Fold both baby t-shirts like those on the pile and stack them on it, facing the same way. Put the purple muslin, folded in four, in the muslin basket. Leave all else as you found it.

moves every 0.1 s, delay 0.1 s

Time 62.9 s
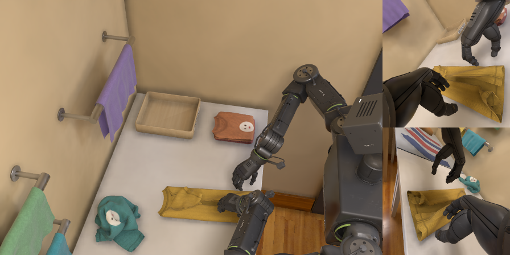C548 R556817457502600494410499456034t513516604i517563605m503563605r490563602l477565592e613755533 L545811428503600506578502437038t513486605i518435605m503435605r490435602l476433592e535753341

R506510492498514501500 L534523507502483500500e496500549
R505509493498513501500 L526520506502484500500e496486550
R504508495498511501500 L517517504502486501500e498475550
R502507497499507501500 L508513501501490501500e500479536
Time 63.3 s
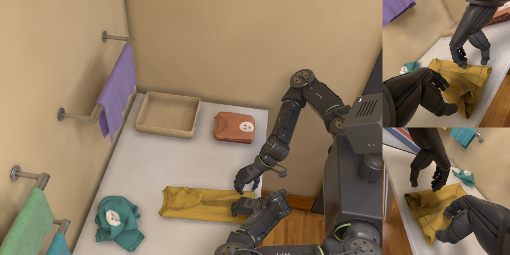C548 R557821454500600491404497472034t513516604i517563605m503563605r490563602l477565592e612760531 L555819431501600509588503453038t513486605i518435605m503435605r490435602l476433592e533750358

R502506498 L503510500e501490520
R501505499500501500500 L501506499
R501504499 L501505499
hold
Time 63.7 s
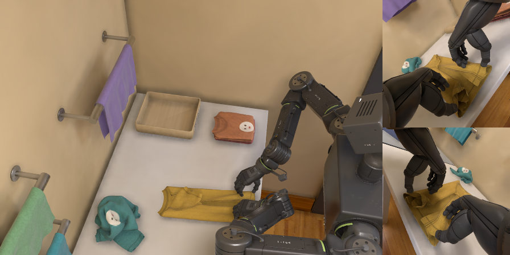C548 R557823454499600491403497475034t513516604i517563605m503563605r490563602l477565592e612761531 L555822431500600509590504458038t513486605i518435605m503435605r490435602l476433592e534748363

R501501499
hold
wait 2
R500501499 L500501499
R500503499 L500503499
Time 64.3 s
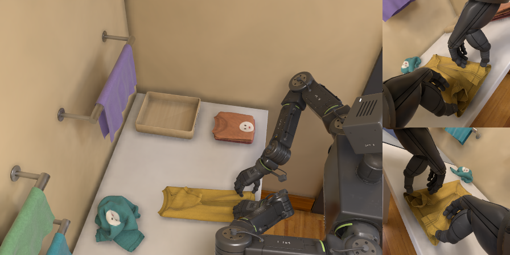C548 R557823454499600491403497475034t513516604i517563605m503563605r490563602l477565592e612762531 L555823431500600509590504457038t513486605i518435605m503435605r490435602l476433592e534748363

R500504499 L500505499
R500505499 L500506499
R500506499 L501506499
R500506499 L501507499501500499500
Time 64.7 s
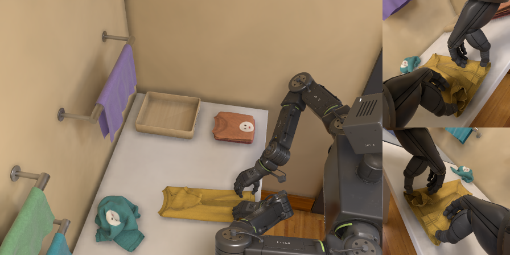C548 R557825454499600491403497474034t513516604i517563605m503563605r490563602l477565592e611763531 L555825431500600509590504457038t513486605i518435605m503435605r490435602l476433592e534750363

R500506499 L500507499
R500506499 L500506499
R500505499 L500505499
R500504499 L500505499
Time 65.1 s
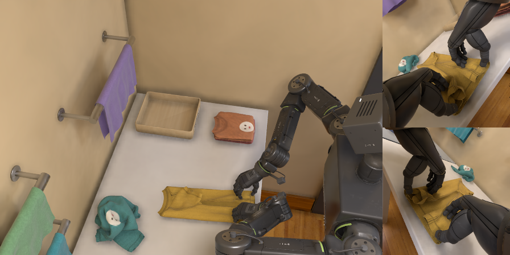C548 R557827454499600491403497474034t513516604i517563605m503563605r490563602l477565592e611764530 L555827431501600510590503457038t513486605i518435605m503435605r490435602l476433592e534752363

hold
hold
R500501499m500500501
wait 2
Rm500501501
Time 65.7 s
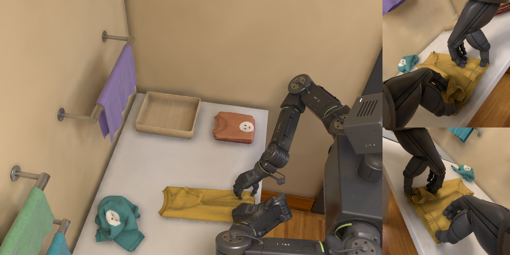C548 R557828454499600491403497474034t513516604i517563605m503562605r490563602l477565592e611764530 L555828431501599510590503457038t513486605i518435605m503436605r490435602l476434592e534752363

Rt500502500i500498500m500499500r500498500 Lt500497500i500502500m500501501r500502500l500502500
Rt500505500i500495500m500495500r500495500l500497500 Lt500494500i500505500m500504501r500505500l500506500
R501502499r500495500 L501502499t500494500i500505500
Rt500505500i500495500m500495500r500495500 Lt500494500i500505500m500505500r500505500l500506500
Rt500504500i500495500m500495500r500494500l500497500 Lt500495500i500505500m500505500r500505500l501505500
Rt500504500i500495500r500494500l500497500 Lt500495500i500505500m500505500r500505500l501505500
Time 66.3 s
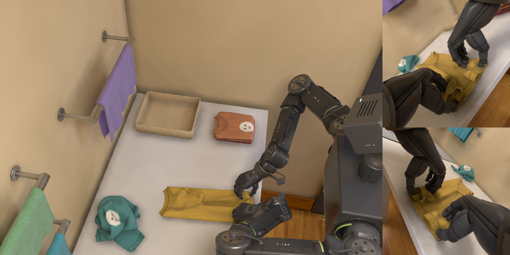C548 R557828454499600491403496474024t513520605i517557605m503557605r490557602l477562592e611764530 L555828431501599510590504458027t513480605i518441605m503439605r490441602l476441592e534752363

Rt500505500i500495500m500496500r500494500l500496500 Lt500495500i500506500m500505500r500505500l500505500
Rt500505500i500494500m500496500r500494500l500495500 Lt500495500i500506500m500505500r500505500l500505500
Rt500505500i500494500m500496501r500494500l500495500 Lt500494500i500506500r500505500l500505500
Rt500505500i500494500m500496501r500494500l500494500 Lt500494500i500506500m500504501r500505500l500505500
